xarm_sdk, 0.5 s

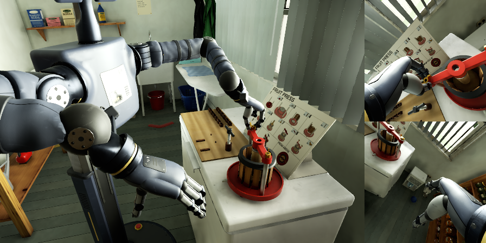R 430 -311 326, 0 0 -100, 87 50 0, 96, tips 15 -12 123, 21 106 124, 4 106 125, -13 107 122, -28 104 102. L 548 247 225, -1 3 -100, -88 -47 0, 13, tips 15 -31 125, 24 -58 125, 6 -61 125, -10 -43 56, -22 -42 51. Base. Camera 579 -576 667, -33 82 -46, 93 35 -5
right.set_servo_cartesian([430.1, -310.8, 325.6, -179.8, -0.1, 119.7])
right.set_gripper_position(850)
right.move_thumb(14.9, -12.0, 123.1)
right.move_index(21.1, 105.6, 124.2)
right.move_middle(3.9, 106.3, 125.3)
right.move_ring(-12.5, 106.7, 121.6)
right.move_little(-28.2, 104.4, 102.2)
left.set_servo_cartesian([548.1, 246.6, 225.0, -179.7, 2.1, -61.7])
left.set_gripper_position(117)
left.move_thumb(15.5, -31.0, 124.5)
left.move_index(23.7, -57.6, 125.0)
left.move_middle(5.7, -60.8, 125.2)
left.move_ring(-9.8, -42.9, 55.7)
left.move_little(-21.8, -41.6, 51.2)
base.move(0.0, 0.0, 0.0)

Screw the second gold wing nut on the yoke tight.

left.set_servo_cartesian([552.6, 261.5, 226.2, -179.8, 0.2, -62.3])
left.set_gripper_position(409)
left.move_thumb(15.5, -16.2, 124.6)
left.move_index(23.6, -76.7, 125.0)
left.move_middle(5.8, -77.0, 125.2)
left.move_ring(-9.8, -40.4, 63.4)
left.move_little(-21.7, -39.4, 55.8)
